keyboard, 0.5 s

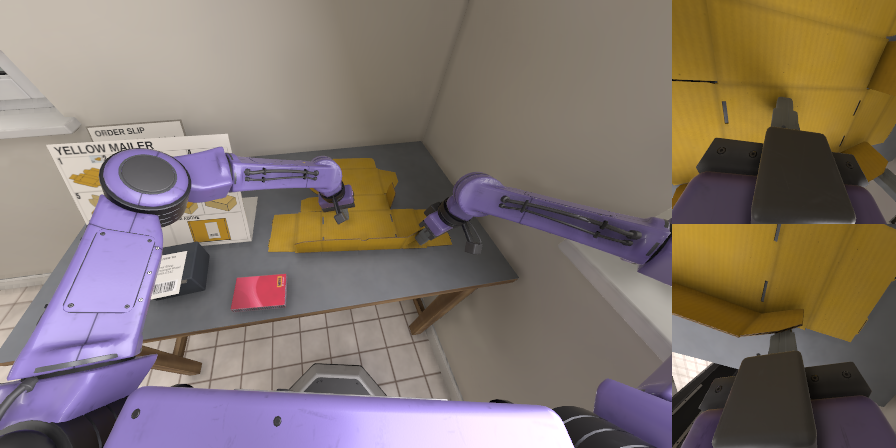R 239 515 357, -21 97 15, 85 11 51, 0. L 30 548 473, 28 94 18, 96 -28 -2, 0. Base. Camera 566, 0 78 62, 100 0 0

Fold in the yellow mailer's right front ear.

R> a60 f14 w23 k10 e16 j1
